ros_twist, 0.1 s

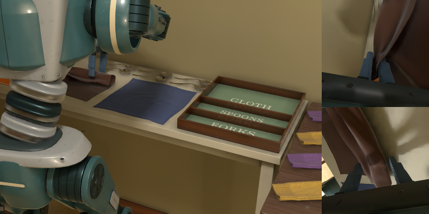R 491 1 42, -25 6 -97, 93 -25 -26, 57. L 496 128 42, 91 -26 -32, -31 8 -95, 13. Base. Camera -992 -493 719, 87 16 -46, 18 -98 1

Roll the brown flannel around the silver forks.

right_twist: {linear: {x: -0.014, y: 0.005, z: -0.041}, angular: {x: 0.00, y: 0.00, z: 0.00}}
right_gripper: {position: 0.054}
left_twist: {linear: {x: 0.000, y: 0.000, z: 0.000}, angular: {x: 0.00, y: 0.00, z: 0.00}}
left_gripper: {position: 0.009}
cmd_vel: {linear: {x: 0.000, y: 0.000}, angular: {z: 0.00}}
